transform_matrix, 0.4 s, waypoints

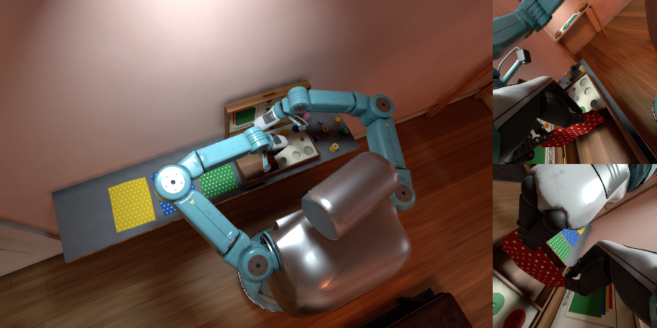R 513 7 179, 23 0 -97, 0 100 0, 0, tips 13 32 124, 21 42 122, 6 45 63. L 405 -5 181, 4 0 -100, -14 99 0, 0, tips 14 -37 125, 17 -51 125, 6 -44 65. Base. Camera 76 345 1136, 32 -23 -92, -40 -91 9
right matrix: -0.974 -0.004 0.226 0.513 -0.003 1.000 0.004 0.007 -0.226 0.003 -0.974 0.179; gripper: 0.000; thumb: 0.013 0.032 0.124; index: 0.021 0.042 0.122; middle: 0.006 0.045 0.063
left matrix: -0.990 -0.139 0.036 0.405 -0.139 0.990 0.001 -0.005 -0.036 -0.004 -0.999 0.181; gripper: 0.000; thumb: 0.014 -0.037 0.125; index: 0.017 -0.051 0.125; middle: 0.006 -0.044 0.065
base: 0.000 0.000 0.000

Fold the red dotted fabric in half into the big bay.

right matrix: -0.974 -0.004 0.226 0.517 -0.003 1.000 0.004 0.000 -0.226 0.003 -0.974 0.152; thumb: 0.016 0.045 0.121; index: 0.019 0.034 0.119
left matrix: -0.990 -0.139 0.036 0.408 -0.139 0.990 0.001 -0.014 -0.036 -0.004 -0.999 0.155; thumb: 0.016 -0.048 0.122; index: 0.019 -0.041 0.122; middle: 0.006 -0.044 0.066
